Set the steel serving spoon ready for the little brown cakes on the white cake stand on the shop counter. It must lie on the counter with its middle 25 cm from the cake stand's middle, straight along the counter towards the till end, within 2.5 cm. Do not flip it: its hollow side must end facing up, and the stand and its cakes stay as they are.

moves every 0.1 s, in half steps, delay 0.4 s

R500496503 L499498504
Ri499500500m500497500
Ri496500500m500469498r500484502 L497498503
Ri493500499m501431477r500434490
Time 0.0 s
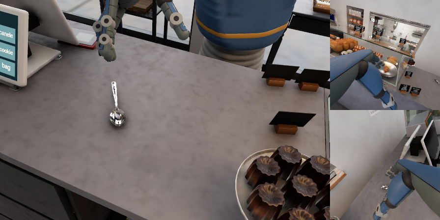C544 R489576390522563425404527495154t526483696i537667699m507668700r478668694e566445479 L671559434430568478478509597154t526517696i537333699m507332700r478331694e765484570

Ri492500499m503416440r502407454
R499498501i494501499m503441434r504423417
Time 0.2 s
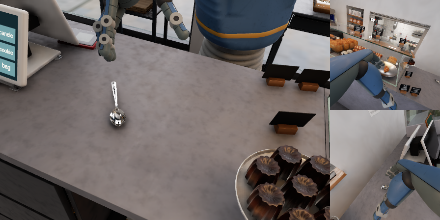C544 R489576390522563425404527495154t526483696i537667699m507668700r478668694e566445479 L671559434430568478478509597154t526517696i537333699m507332700r478331694e765484570

Rm503476455r504467428
Ri499500500m501494483
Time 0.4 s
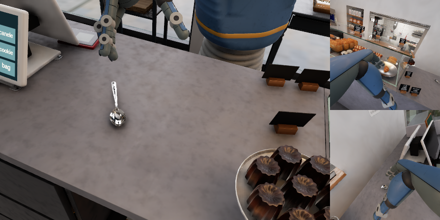C544 R489576390522563425404527495139t526483696i533666698m507629694r478640695e566445479 L671559434430568478478509597154t526517696i537333699m507332700r478331694e765484570

Rm500498490
Rt500501500i500499500m500500493r500500498
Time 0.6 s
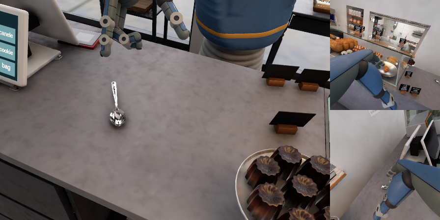C544 R489576390522563425404527495113t526483696i528667697m510576643r480570644e566445479 L671559434430568478478509597154t526517696i537333699m507332700r478331694e765484570

R499500501t500509502i500491503
R497502500503500503500t500514502i500486502
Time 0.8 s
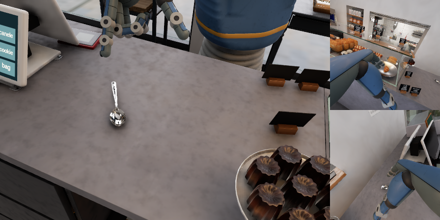C544 R489576390522563425404527495111t527482696i527668697m511570627r482565609e566445479 L671559434430568478478509597154t526517696i537333699m507332700r478331694e765484570

R494506497506500503500t500513501i499483501
R492510494508498506500t500508500i499489499
